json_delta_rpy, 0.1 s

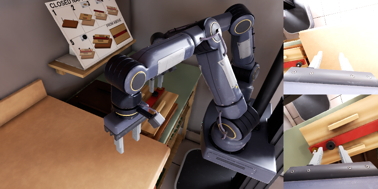R 425 107 157, 0 0 -100, 32 95 0, 47. L 341 511 251, 1 0 -100, 30 95 0, 50. Base. Camera 161 797 680, 35 -71 -61, -89 -45 1

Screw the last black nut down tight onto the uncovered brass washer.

{"right": {"position": {"x": 0.0, "y": 0.0, "z": -5.0}, "rotation": {"roll": 0.0, "pitch": 0.0, "yaw": -2.0}}}
